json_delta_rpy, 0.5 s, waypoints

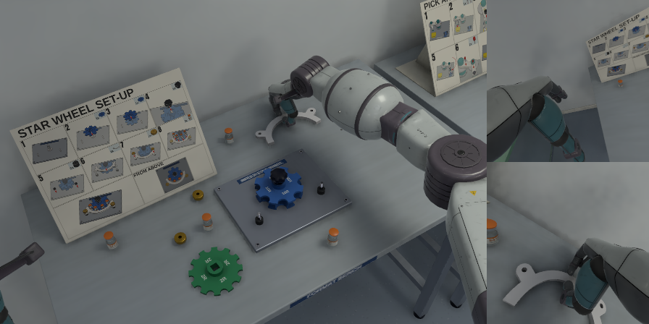R 929 -738 1, -1 0 -100, 92 -40 0, 5, tips 24 37 133, 27 70 135, 9 54 86. L 778 144 314, 0 1 -100, -100 -1 0, 119, tips 22 14 152, 30 -130 154, 6 -130 154. Camera 267 107 946, 49 -49 -72, -75 -66 -6

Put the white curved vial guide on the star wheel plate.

{"right": {"position": {"x": -61.1, "y": -5.4, "z": 16.8}, "rotation": {"roll": 0.3, "pitch": 0.0, "yaw": -19.1}, "grip": 0.00, "thumb": {"thumb_x": 0.9, "thumb_y": 8.0, "thumb_z": -3.0}, "index": {"index_x": 1.6, "index_y": -9.1, "index_z": -4.4}, "middle": {"middle_x": 0.0, "middle_y": 0.0, "middle_z": -5.1}}, "left": {"position": {"x": -0.7, "y": 0.1, "z": 0.5}, "rotation": {"roll": -0.4, "pitch": 0.1, "yaw": -0.5}}}
